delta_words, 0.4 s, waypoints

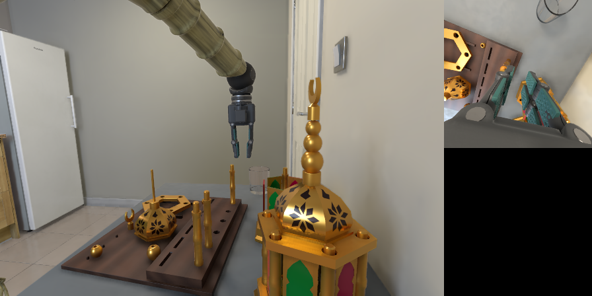R 63 129 731, 1 100 0, 98 -1 -17, 26. Base. Camera 334, 0 16 99, 100 3 0

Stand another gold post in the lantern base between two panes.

R left 33 down 18 away 19 tipaway 0 B500500501
